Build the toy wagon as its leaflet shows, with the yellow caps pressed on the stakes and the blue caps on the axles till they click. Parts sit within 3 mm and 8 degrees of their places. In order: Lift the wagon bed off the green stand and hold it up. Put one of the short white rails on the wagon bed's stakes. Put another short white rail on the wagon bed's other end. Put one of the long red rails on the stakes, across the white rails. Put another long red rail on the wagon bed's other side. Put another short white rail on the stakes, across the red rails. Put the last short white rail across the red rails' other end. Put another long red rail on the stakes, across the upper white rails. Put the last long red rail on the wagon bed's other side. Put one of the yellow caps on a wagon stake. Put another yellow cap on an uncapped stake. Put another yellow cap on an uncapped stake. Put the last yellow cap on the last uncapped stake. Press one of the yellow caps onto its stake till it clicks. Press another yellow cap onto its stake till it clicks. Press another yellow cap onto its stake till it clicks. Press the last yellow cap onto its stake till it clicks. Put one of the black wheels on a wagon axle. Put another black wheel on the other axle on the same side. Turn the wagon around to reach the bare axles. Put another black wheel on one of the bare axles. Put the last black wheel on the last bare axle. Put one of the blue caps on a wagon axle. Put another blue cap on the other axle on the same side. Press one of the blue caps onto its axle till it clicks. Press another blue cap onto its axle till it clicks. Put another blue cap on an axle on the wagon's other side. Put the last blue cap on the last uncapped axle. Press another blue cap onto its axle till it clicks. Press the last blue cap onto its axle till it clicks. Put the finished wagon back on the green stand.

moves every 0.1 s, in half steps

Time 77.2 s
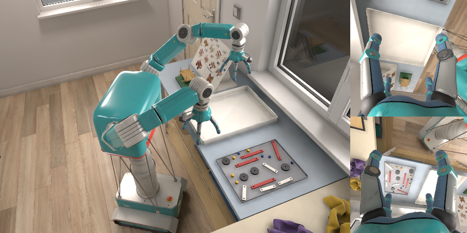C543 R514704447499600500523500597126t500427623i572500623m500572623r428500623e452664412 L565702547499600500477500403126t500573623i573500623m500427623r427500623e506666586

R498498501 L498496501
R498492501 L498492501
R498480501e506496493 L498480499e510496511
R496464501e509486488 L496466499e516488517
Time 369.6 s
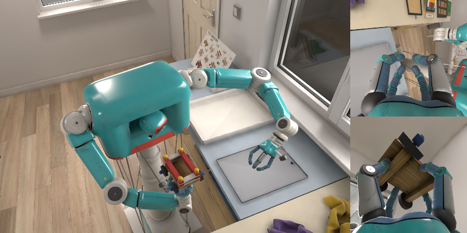C543 R492711398500400500548500412093t500447623i539500623m500553623r458500623e424739401 L573747431441572463468437429025t500519623i519500623m500481623r481500623e588697521

Rm506445480 L595554559522496468500
Rm506445480 L595552559522498468500
Rm506445480 L596550561521498467500
Rm506445480 L597548563519496468500
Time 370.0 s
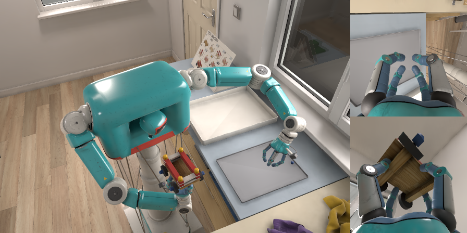C543 R492711398500400500548500412093t500447623i539500623m500553623r458500623e424739401 L595760444461588475457458420025t500519623i519500623m500481623r481500623e588694522

Rm506445480 L597546563521496470500
Rm506445480 L598544564521496470500
Rm506445480 L597544563521496470500
Rm506445480r547500477 L597544563521498470500
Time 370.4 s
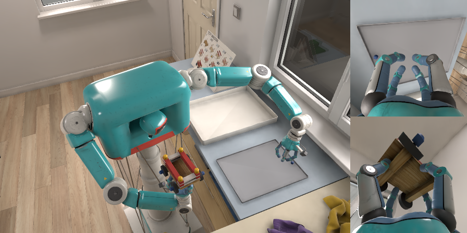C543 R492711398500400500548500412093t500447623i539500623m500553623r458500623e424739401 L617771458482598488453481414025t500519623i519500623m500481623r481500623e588694522

Rm506445480 L589550558519498471500
Rm506445480 L578558552516498473500
Ri450500469m506445480 L549560534511498483500
Rm506445480 L522552514
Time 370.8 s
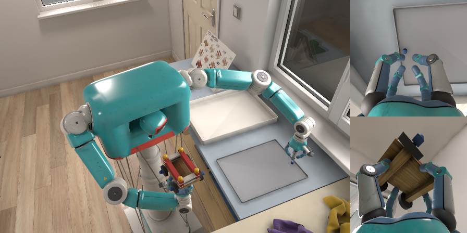C543 R492711398500400500548500412093t500447623i539500623m500553623r458500623e424739401 L633783469499600500453499412025t500519623i519500623m500481623r481500623e588700517

Rm506445480 L505530504
Rm506445480
Rm506445480
Rm506445480
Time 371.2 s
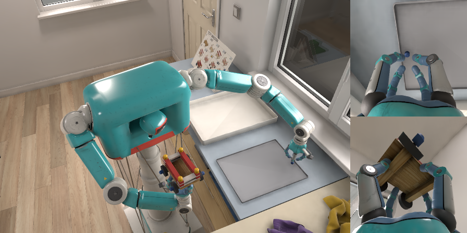C543 R492710398500400500548500412093t500447623i539500623m500553623r458500623e424739401 L634787470500600500453500412025t500519623i519500623m500481623r481500623e587703515

Rm506445480
Rm506445480 L498498501t500496500i496500500m500504500r504500500
Rm506445480 L500506500t500495500i495500500m500505500r505500500
Rm506445480 L503514501t500495500i495500500m500505500r505500500
Rm506445480 L504516499t500495500i495500500m500505500r505500500
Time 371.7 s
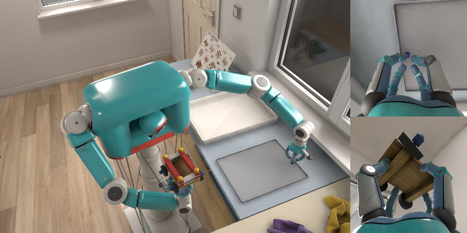C543 R492710398500400500548500412093t500447623i539500623m500553623r458500623e424739401 L635789469500600500453500412017t500515623i515500623m500485623r485500623e587704514

Rm506445480 L503514501t500495500i495500500m500505500r505500500
Rm506445480 L501512502t500498499i497500499m500503499r503500499
Rm506445480 L501510502t500494497i490500495m500510495r510500495
Rm506445480 L500508500t500498499i496500498m500504498r504500498
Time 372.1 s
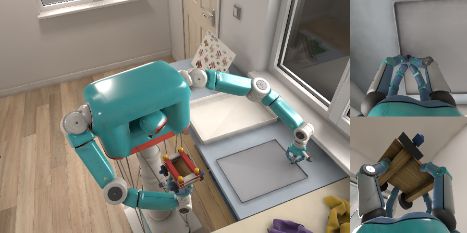C543 R492710398500400500548500412093t500447623i539500623m500553623r458500623e424739401 L635792469500600500453500412007t500510622i510500622m500490622r490500622e586707512

Rm506445480 L498506501t500493497i490500495m500509495r510500495
Rm506445480 L498504501
Rm506445480 Lt500499500i498500500m500502500r501500500
Rm506445480 Lm500501500
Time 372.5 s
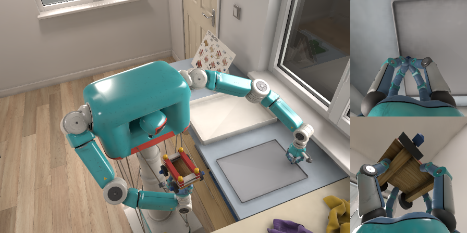C543 R492711398500400500548500412093t500447623i539500623m500553623r458500623e424739401 L635794469500600500453500412003t500508622i508500622m500492622r492500622e586708512

Rm506445480 Lt500501501i501500501m500498501r498500501
Rm506445480 Lt500502501i502500501m500498501r497500501
Rm506445480 Lt500501501m500499501r499500501
Rm507445480 L499498503
Rm507445480 L499500503r500500501
Rm507445480 L498500501
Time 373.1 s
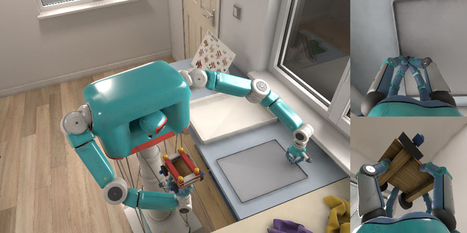C543 R492711398500400500548500412093t500447623i539500623m500553623r458500623e424739401 L635794469500600500453500412006t500510623i509500623m500490623r490500623e586708512

Rm507445480 L494500499
Rm507445480 L491500497
Rm507445480 L489500495
Rm507445480r546500478 L491500497
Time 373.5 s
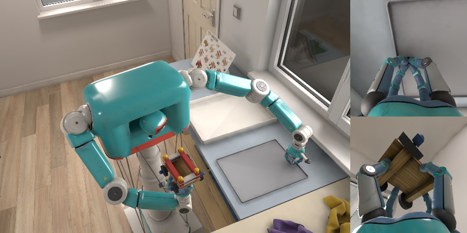C543 R492711398500400500548500412093t500447623i539500623m500553623r458500623e424739401 L633795468500600500453500412006t500510623i509500623m500490623r490500623e586708512

Rm507445480
Rm507445480 L497498499
Rm507445480
Rm507445480
Rm507445480 L498498501i500500501m500500501
Rm507445480 Lt500502500i503500501m500498501r498500500
Rm507445480 L499484503499496498500t500509500i511500501m500490501r491500500
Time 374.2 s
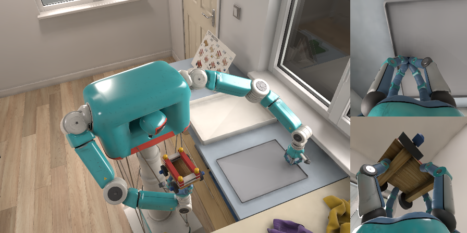C543 R492711398500400500548500412093t500447623i539500623m500553623r458500623e424739401 L633795468500600500453500412008t500511623i511500623m500489624r490500623e586708512

Rm507445480 L499468503499492498500i512500500m500488500
Rm507445480 L499464503500480500500i508500500m500492500
Rm507445480 L498474501500470500500i503500500m500497500
Rm507445480 L500482500500470500500i499500500
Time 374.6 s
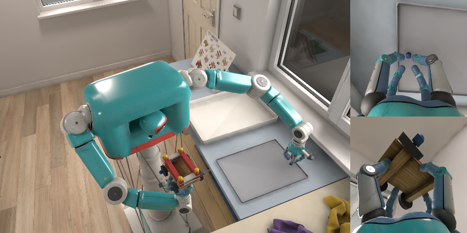C543 R492711398500400500548500412093t500447623i539500623m500553623r458500623e424739401 L633789468500600500468500405025t500519623i520500623m500480624r482500623e587704515

Rm507445480 L498486501500476500500
Rm507445480 L498488501500486500500
Rm507445480 L499494503500494500500
Rm507445480
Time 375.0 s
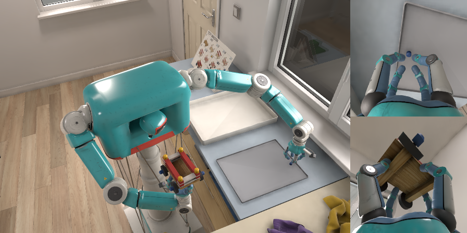C543 R492710398500400500548500412093t500447623i539500623m500553623r458500623e424739401 L633787468500600500477500403025t500519623i519500623m500481624r481500623e587703516

Rm507445480
Rm507445480
Rm507445480 L497510499500510500500
Rm507445480 L499526498500520500500
Rm507445480 L502530499500520500500
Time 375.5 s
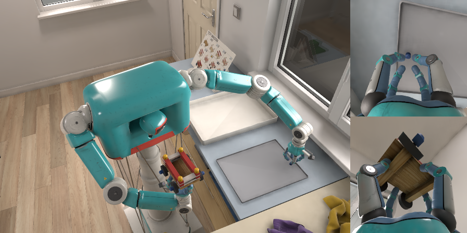C543 R492710398500400500548500412093t500447623i539500623m500553623r458500623e424739401 L633790468500600500470500404025t500519623i518500623m500481624r481500623e587705514

Rm507445480 L500526500500514500500
Rm507445480 L500522500
Rm507445480 L498520501
Rm507445480 L500512500
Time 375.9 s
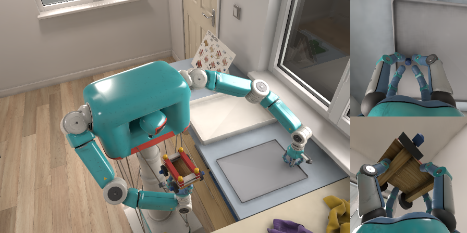C543 R492711398500400500548500412093t500447623i539500623m500553623r458500623e424739401 L633796468500600500465500406025t500519623i518500623m500481624r481500623e586709511

Rm507445480 L498504501
Rm507445480
Rm507445480
Rm507445480 Lt500497500i497500500m500503500r503500500
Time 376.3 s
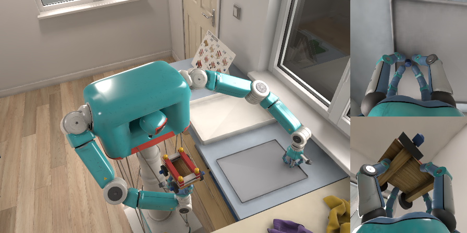C543 R492711398500400500548500412093t500447623i539500623m500553623r458500623e424739401 L633797468500600500465500406024t500519623i518500623m500481624r481500623e585709511

Rm507445480 Lt500494500i494500500m500506500r505500500
Rm507445480 Lr505500500
Rm507445480 Lt500494500i494500500m500506500r506500500
Rm507445480 Lt500498499i496500498m500504498r504500498
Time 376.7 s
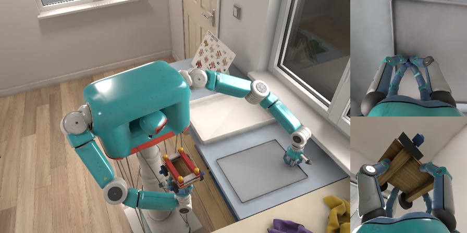C543 R492711398500400500548500412093t500447623i539500623m500553623r458500623e424739401 L633797468500600500465500406012t500512624i513500624m500486624r487500624e585709511

Rm507445480 Lt500493497i490500495m500510495r510500495
Rm507445480 Lt500489494i484500491m500517491r516500491
Rm507445480r546500479 Lt500486492i481500489m500519489r519500489
Rm507445480 L500496500
